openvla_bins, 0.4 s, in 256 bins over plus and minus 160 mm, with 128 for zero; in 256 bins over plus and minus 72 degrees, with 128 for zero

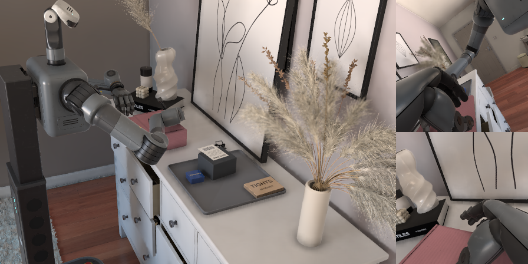R -146 -72 2048, -55 20 81, 75 -31 59, 96, tips 16 -9 122, 29 104 124, 6 105 125, -18 105 121. L -340 -83 1976, 18 98 -9, -51 17 84, 26, tips 17 -25 123, 25 -68 125, 6 -68 125, -14 -68 121. Base. Camera 1922, 3 -89 -45

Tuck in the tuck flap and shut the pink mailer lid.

128 128 128 128 128 128 249 129 128 127 128 128 128 128 128 128 128 128 128 140 158 114 119 124 136 70 128 128 128 128 128 128 128 128 128 128 128 128 128 128 128
